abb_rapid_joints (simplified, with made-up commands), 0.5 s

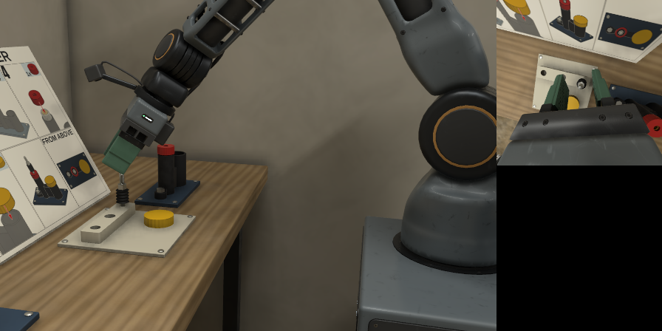R joints 11 23 111 48 25 105, 571 -38 103, 51 23 -83, 41 -91 0, 41. Torso joints 487. Camera 186 741 318, 21 -94 -25, -97 -22 3
MoveAbsJ [10.9,22.9,110.7,47.6,25.4,105.1], v10, fine, tool0;
g_MoveTo 41.1;
Set_torso [487.0];

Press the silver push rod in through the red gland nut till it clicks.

MoveAbsJ [10.8,27.6,111.8,58.4,22.1,93.0], v100, fine, tool0;
